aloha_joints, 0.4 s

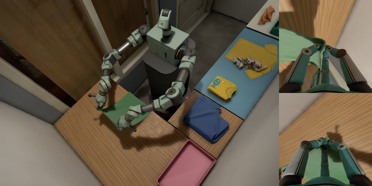R joints 78 20 -68 74 70 -96 -126, 742 -139 993, 64 -7 -76, -71 -43 -56, 2, tips 0 -9 147, -3 6 143, -10 1 149. L joints 102 24 -116 69 107 -41 -91, 746 116 993, 57 -31 -76, 75 58 32, 0, tips 0 4 148, 10 -7 148, -6 -3 147. Torso joints 357. Base. Camera 764 607 2204, -24 -41 -88, -67 73 -16
[1.781, 0.419, -2.026, 1.199, 1.865, -0.721, -1.584, 0.00, 0.000, 0.004, 0.148, 0.010, -0.007, 0.148, -0.006, -0.003, 0.147, 1.358, 0.345, -1.179, 1.294, 1.215, -1.679, -2.203, 0.01, 0.000, -0.009, 0.147, -0.003, 0.006, 0.143, -0.010, 0.001, 0.149, 0.357, 0.000, 0.000, 0.000]

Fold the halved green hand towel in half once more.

[1.721, 0.381, -1.973, 1.069, 1.862, -0.683, -1.668, 0.30, 0.000, -0.027, 0.125, -0.026, 0.015, 0.115, 0.028, 0.016, 0.115, 1.358, 0.306, -1.183, 1.182, 1.107, -1.543, -2.288, 0.27, 0.000, 0.020, 0.127, -0.025, -0.014, 0.119, 0.029, -0.016, 0.115, 0.357, 0.000, 0.000, 0.000]
